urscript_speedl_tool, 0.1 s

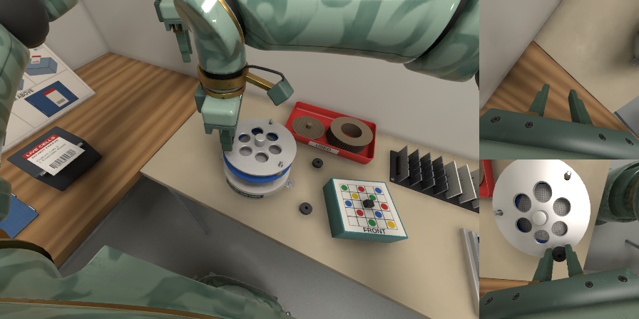R -23 277 239, -1 100 0, -13 0 -99, 23. L -146 240 523, 0 100 0, 6 0 -100, 37. Base. Head 17 56. Camera 407, 0 83 56, 100 0 0

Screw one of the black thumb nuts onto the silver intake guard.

speedl(in_tool([-0.006, 0.003, 0.001, -0.01, 0.01, 0.11]), a=5) # right
rq_move(169) # right
speedl(in_tool([0.000, 0.000, 0.000, 0.00, 0.00, 0.00]), a=5) # left
rq_move(170) # left
set_base([0.000, 0.000, 0.00])
set_head([0.00, 0.00])
